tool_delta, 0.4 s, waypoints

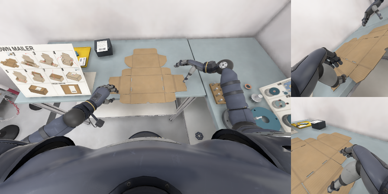R 222 515 421, -61 79 -12, -38 -16 91, 96, tips 15 -12 123, 21 106 124, 4 106 125, -13 107 122, -28 104 102. L -176 515 261, 28 86 43, -39 51 -77, 31, tips 15 -24 124, 21 -70 126, 4 -70 126, -12 -70 122, -27 -72 109. Base. Head -2 64. Camera 1448, 0 90 44, 100 0 0

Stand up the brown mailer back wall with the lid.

R471543493511538512500t500500500i500500500m500500500r500500500l500500500 L529519494523524542501t500501501i500500500m500499500l500500500 B500500500
